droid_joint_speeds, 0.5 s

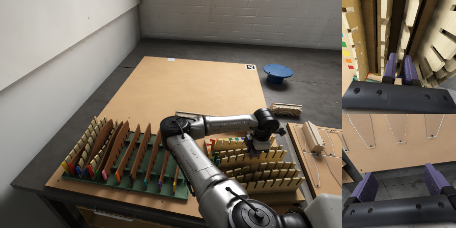R joints 85 76 -72 128 97 -101 52, 379 -360 220, 0 0 -100, 0 -100 0, 94. L joints 77 38 -82 116 -99 94 1, 450 132 110, 0 0 -100, -97 -25 0, 15. Torso joints 243. Camera -130 357 756, 75 16 -64, 20 -98 -1

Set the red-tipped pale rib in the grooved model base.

[0.00, 0.00, -0.03, 0.01, -0.01, 0.02, 0.00, 0.00, 0.09, 0.18, 0.02, 0.09, 0.12, 0.03, 0.06, 0.84, 0.008]
